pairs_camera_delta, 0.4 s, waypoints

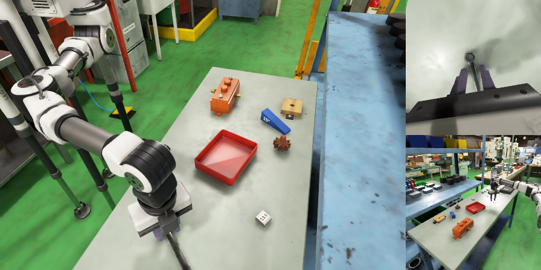R -78 209 542, 3 72 69, 86 -37 35, 30. Base. Camera 536, -4 -72 -69

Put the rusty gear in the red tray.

position x=-2 y=-43 z=-41 rotation rx=+0.3 ry=+0.2 rz=+0.0 | base forward=+0 left=+0 turn_left=+0.0
